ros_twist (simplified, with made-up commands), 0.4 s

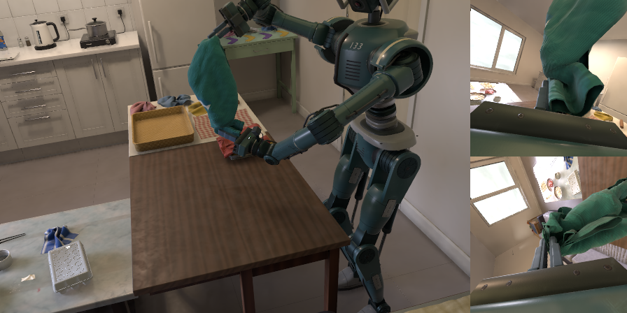R 564 -111 1350, 87 11 -49, -50 11 -86, 7. L 576 -53 1024, 73 -61 30, -66 -74 10, 3. Base. Camera 800 1292 1656, -17 -86 -48, -97 24 -9

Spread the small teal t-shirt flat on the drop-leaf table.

right_twist: {linear: {x: 0.001, y: -0.046, z: -0.040}, angular: {x: 0.02, y: 0.07, z: 0.13}}
right_gripper: {position: 0.006}
left_twist: {linear: {x: -0.005, y: 0.027, z: 0.041}, angular: {x: -0.05, y: 0.37, z: -0.14}}
left_gripper: {position: 0.002}
cmd_vel: {linear: {x: 0.000, y: 0.000}, angular: {z: 0.000}}
